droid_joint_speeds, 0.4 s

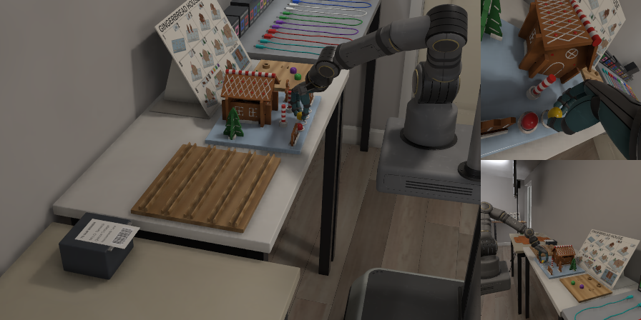R joints -102 40 -95 136 20 27 43, 404 10 883, 0 0 -100, 70 -71 0, 16, tips 13 25 105, 18 55 106, 3 53 105. Torso joints 487. Base. Camera 104 1679 1734, 24 -83 -51, -96 -26 -2

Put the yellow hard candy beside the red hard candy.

[0.07, 0.00, 0.12, 0.05, 0.03, -0.10, 0.02, 0.98, 0.000, 0.000, 0.000, 0.000, 0.000, 0.000, 0.000, 0.000, 0.000, 0.000, 0.000, 0.000, 0.000]
